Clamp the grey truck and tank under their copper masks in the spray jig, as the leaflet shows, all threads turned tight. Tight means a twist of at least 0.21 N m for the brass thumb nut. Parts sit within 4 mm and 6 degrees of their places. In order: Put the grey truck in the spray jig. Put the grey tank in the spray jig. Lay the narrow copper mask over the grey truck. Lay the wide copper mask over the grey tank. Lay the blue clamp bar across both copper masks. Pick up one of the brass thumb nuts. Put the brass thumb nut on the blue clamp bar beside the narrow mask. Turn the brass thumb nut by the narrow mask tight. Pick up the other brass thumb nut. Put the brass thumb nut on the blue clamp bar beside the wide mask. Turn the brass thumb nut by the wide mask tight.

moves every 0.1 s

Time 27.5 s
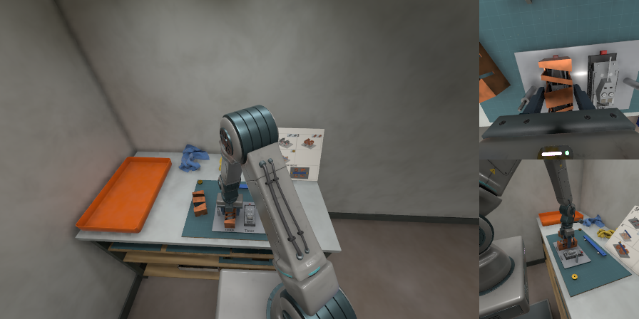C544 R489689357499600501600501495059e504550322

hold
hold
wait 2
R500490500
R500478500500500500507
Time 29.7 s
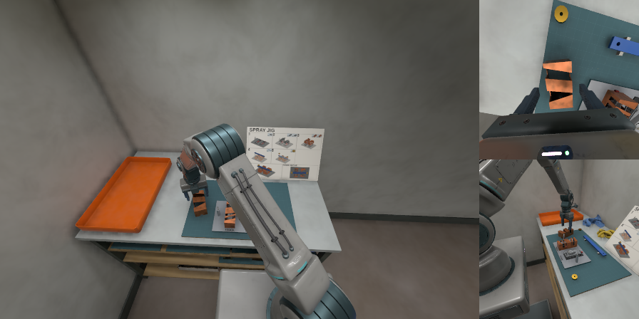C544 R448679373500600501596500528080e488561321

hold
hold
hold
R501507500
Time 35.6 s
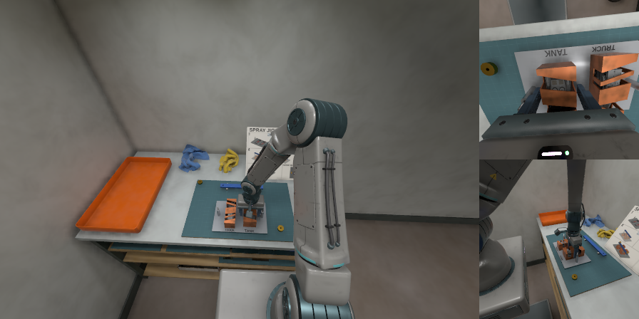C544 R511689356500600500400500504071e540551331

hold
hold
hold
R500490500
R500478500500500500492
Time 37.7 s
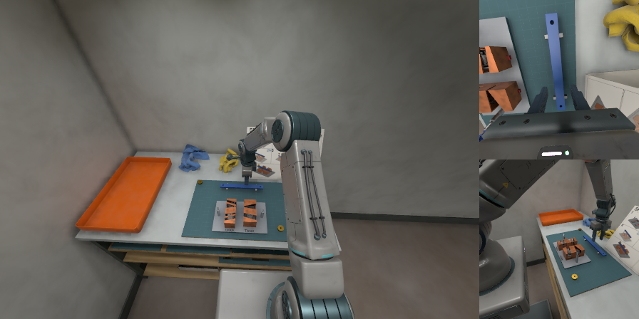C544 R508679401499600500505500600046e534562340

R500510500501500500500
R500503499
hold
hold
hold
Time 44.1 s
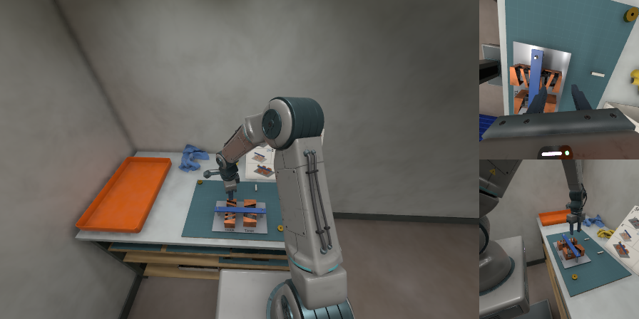C544 R485670374500600500473500596049e524548327

R454500538501480500500
R454500538501480500500
R454500539500480500500
R454502539500481500500
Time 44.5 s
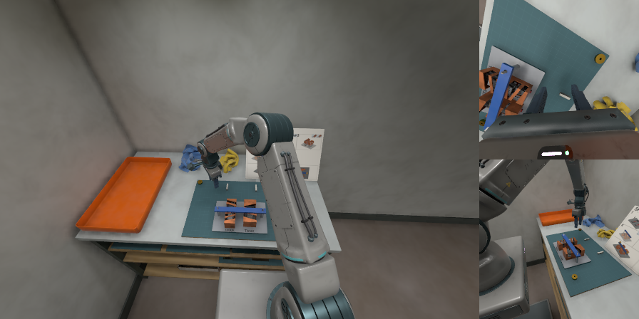C544 R464670390500600500445500583049e515563337

R455507538501481501500
R457513537501481501500
R464522531501484500500
R473530523501489500500
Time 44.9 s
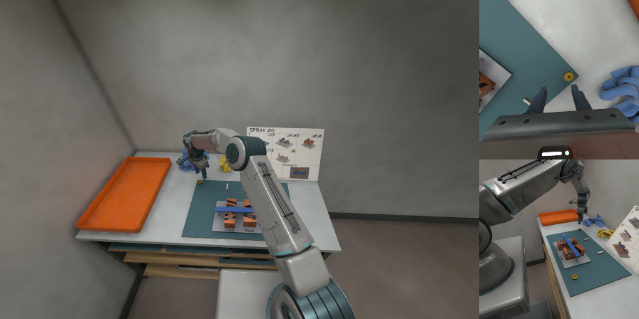C544 R446676405500600500424500565049e502586345

R485528513501494501500
R495520506
R499510502
hold
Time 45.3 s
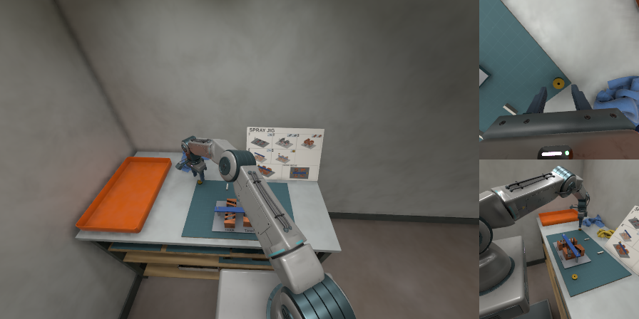C544 R442685409500600500421500561049e498598346

hold
hold
hold
hold
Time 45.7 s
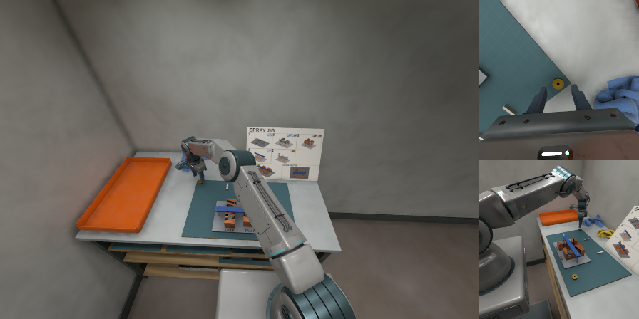C544 R442685409499600501421499561049e498598346

R501503500500493500500
R501507500500487500500
R501515499500484500500
R501520499500483500500
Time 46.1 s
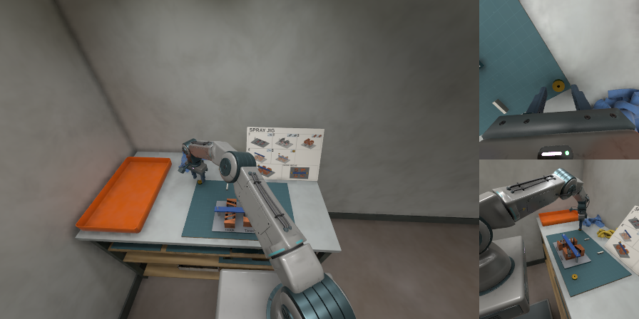C544 R442690409499600501411499545049e498600347

R501520499500489500500
R500515501500496500500
R500508500
hold
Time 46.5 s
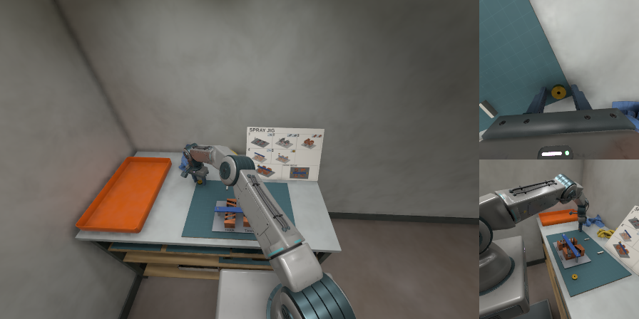C544 R442695409500600500408499539049e498605347

hold
R501500500500500500467
hold
R500500500
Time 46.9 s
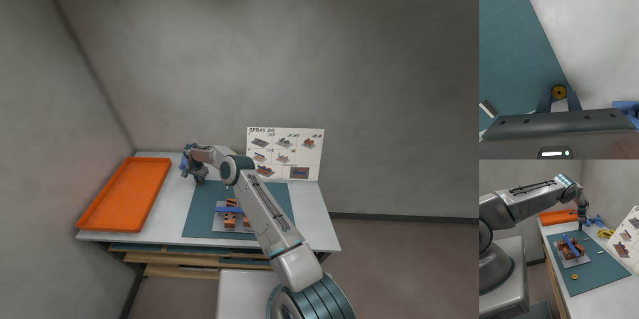C544 R443695409500600500408499539027e498604348

hold
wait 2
R500490499
R501478498500499500500
R504463495500497500500
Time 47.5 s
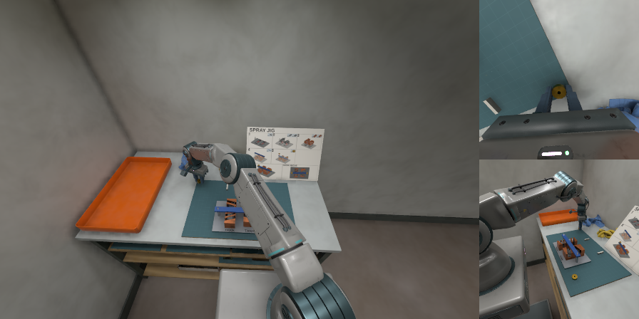C544 R443691408500600500408499538027e499601347

R507454489500493500500
R513452478500485500500
R520458467500478500500
R527471458500472500500
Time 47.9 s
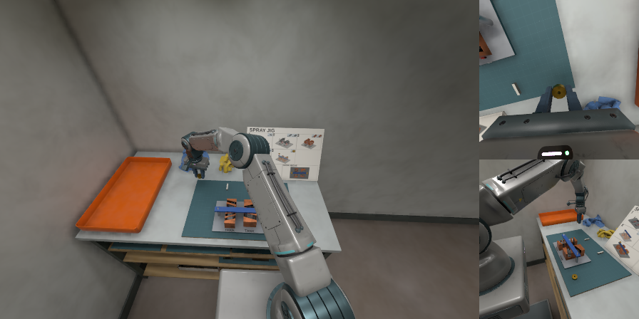C544 R447674401500600501403499523027e508578344

R530485452499468500500
R531494449499466500500
R531499448499465499500
R531500448499465499500
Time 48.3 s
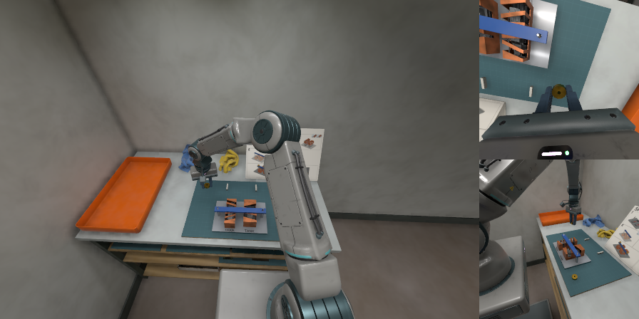C544 R461668378500600501405500469027e523560337

R530501451499467500500
R526504458499472500500
R520508467499478500500
R511512480499486500500
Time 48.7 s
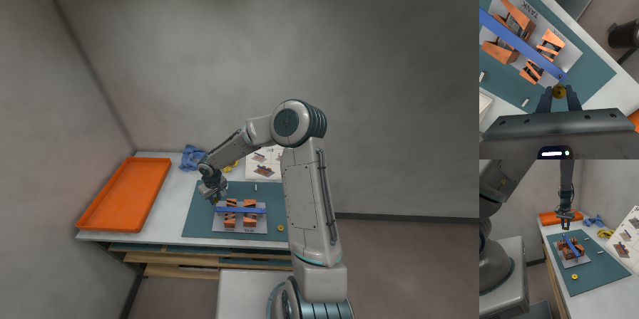C544 R473670360499600501427500432027e532552332

R505513491500494500500
R502508497
hold
R500500500500500500500
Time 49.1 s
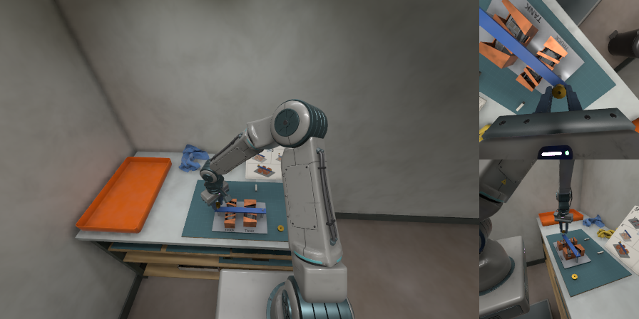C544 R474673357499600501430500428027e532552332

hold
hold
hold
hold
R500503500
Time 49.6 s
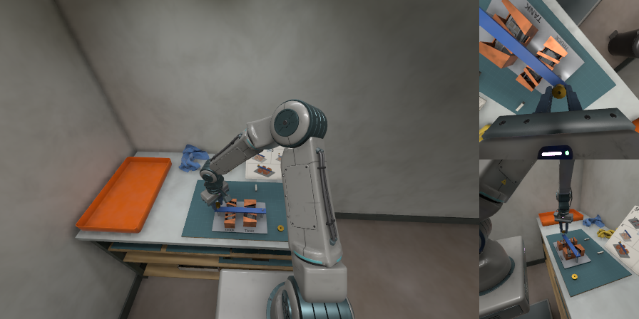C544 R474673358500600501430500428027e532552332

R500506500
R500507500
R500507500
R500506500
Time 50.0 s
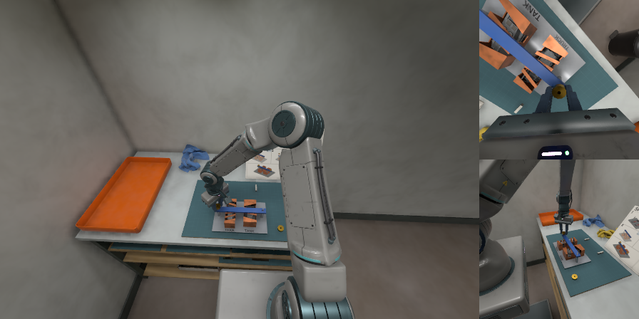C544 R474676358499600501430500428027e531554334

R500505500
R500503500
hold
hold
